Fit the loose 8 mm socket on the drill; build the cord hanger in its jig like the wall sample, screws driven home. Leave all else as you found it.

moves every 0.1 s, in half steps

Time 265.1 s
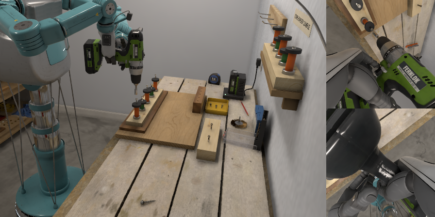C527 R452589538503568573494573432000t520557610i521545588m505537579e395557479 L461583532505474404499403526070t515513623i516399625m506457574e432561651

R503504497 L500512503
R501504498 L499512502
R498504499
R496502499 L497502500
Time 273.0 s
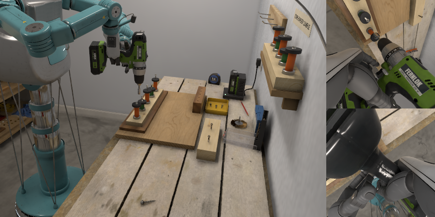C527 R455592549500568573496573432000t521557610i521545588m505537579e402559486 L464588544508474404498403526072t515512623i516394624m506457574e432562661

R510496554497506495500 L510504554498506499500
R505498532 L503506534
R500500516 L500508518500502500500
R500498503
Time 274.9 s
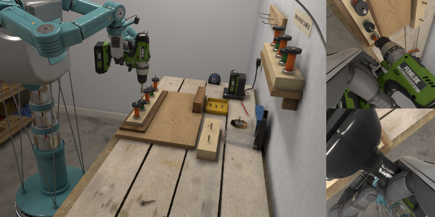C527 R457595557503569573494573432000t521557610i521545588m505537579e406561492 L466590551505474404499403526072t515512623i516394624m506457574e430568668

R497504497 L497508500
R497500497
R498496499 L499500502
R498496499
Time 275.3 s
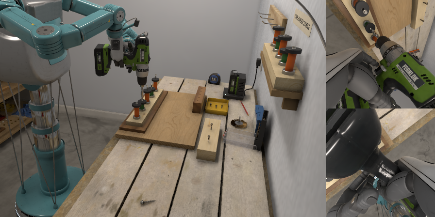C527 R457598557503569573494573432000t521557610i521545588m505537579e405562492 L466591551505474404499403526072t515512623i516394624m506457574e429569667

hold
R498494499494500498500
hold
hold
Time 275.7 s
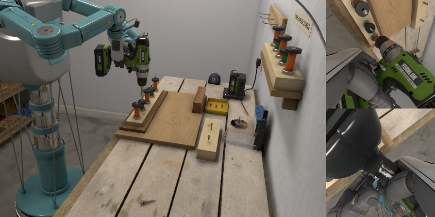C527 R457598557503569573493572431000t521557610i521545588m505537579e405563492 L466591551505474404499403526072t515512623i516394624m506457574e429569667

hold
R498492499496500499500 L499484502
R498494499 L499472502
R498498499496500502500 L499470502
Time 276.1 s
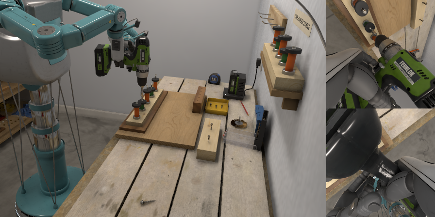C527 R457598557502569573493573432000t521557610i521545588m505537579e406562492 L466590551505474403499403526073t515512623i516392623m506457574e430567668

R498502499496500505500 L499474502
R497506497 L500482500i499506502
R497512497497500503500 Li499510504
R497514497497500503500 L498494499i499513505
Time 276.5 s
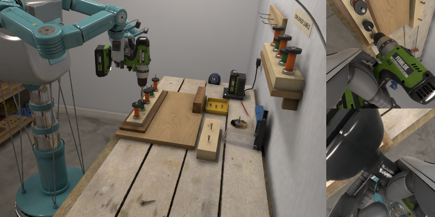C527 R457599557501569572492572431000t520557610i521544588m505537579e406563493 L466587552505474403499403525077t515513623i516384619m506457574e430566668

R498512499 L500498500i499516506
R498512499e502502501 L500502500i499518507
R498512499e502502501 L500502500i499520507
R498510499e502504504 L500502500i499521507
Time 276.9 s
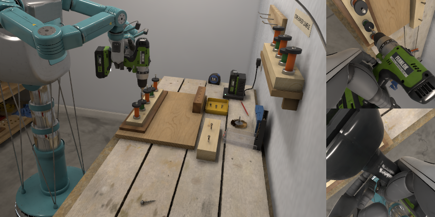C527 R457601557501569572492572431000t520557610i521544588m505537579e406563492 L466588552505474403499403526076t515513623i516387621m506457574e430567668

R498510499e500502503 L500500500i499521507
R498510499e500502503 L498500499i500522507
Re500500500 L498500499i500523507
R498508499 L498498499i500524507
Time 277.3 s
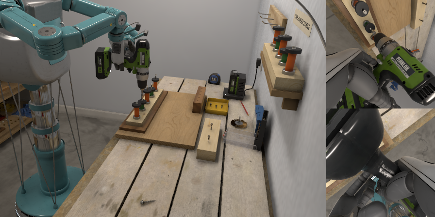C527 R457602557501569572492572431000t520557610i521544588m505537579e406563492 L466590552505475403499403525074t515513623i515390622m506457574e430568668

R498510499 L498496499i500524506
L498494499i500524506
R497510500 L498494499i500524506
L498494499i499525506
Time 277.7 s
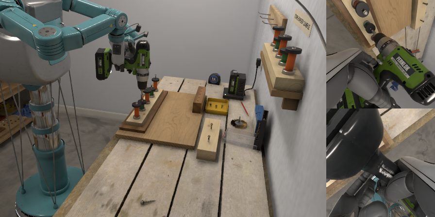C527 R457603557501569572492572431000t520557610i521544588m505537579e406564492 L466591552505475403499403525074t515513623i516391622m506457574e430569668

R496508499 L498494499i499526506
R497508500 L498494499i500527506
R497508500 L497494500i500528507
R497508500 L497496500i500529507
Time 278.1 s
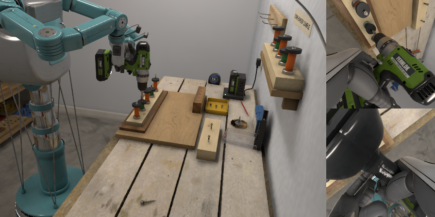C527 R457604557501569572492572431000t520557610i521544588m505537579e405564493 L466592552505475403499403525074t515513623i516391622m506457574e429569667

L498496499
L498496499i500529506
R498504499499500502500 L500496497i500528506
R497504500498500499500 L500496497
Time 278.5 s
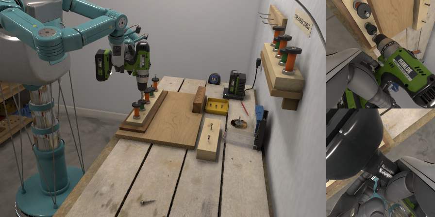C527 R457604557501569572492572431000t520557610i521544588m505537579e405564492 L466594552505475403499403525071t515513623i516396624m506457574e429571667

R497504500 L498496499
L498498499i500523504
L498498499i500522504
R498500499 L498500499i500521504
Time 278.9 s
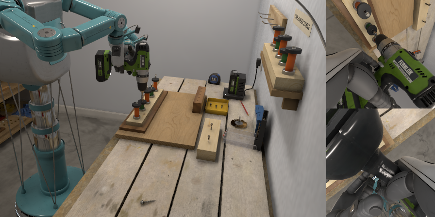C527 R457604557501570572493572431000t520557610i521544588m505537579e405565492 L466595552505475403499403525069t515512623i515399625m506457574e429571667

L498502499i500519503
R498500499498500499500 L498502499497498500500i500516503
L498500499i500513502
R498498499 L498500499500498500500i500510502
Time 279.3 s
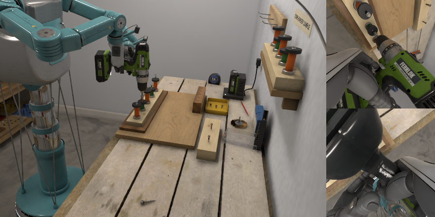C527 R457605557502570572494572431000t520557610i521544588m505537579e405565492 L466596552505474404499403526067t515512623i515404626m506457574e428573667

R500496497497498500500 L498502499500498500500i500508502
L498502499i500506501
L498506499500498500500i501505501
L498514499i501504501
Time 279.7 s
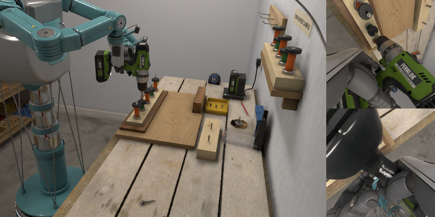C527 R457605556501570572495572430000t520557610i521545588m505537579e405565492 L466597551507474404498403526067t515512623i515403626m506457574e428573667

R498498499498500499500 L498522499498498499500i501501500
L498518499i500499500
R501496498497500500500 Li500496499
Li500493498
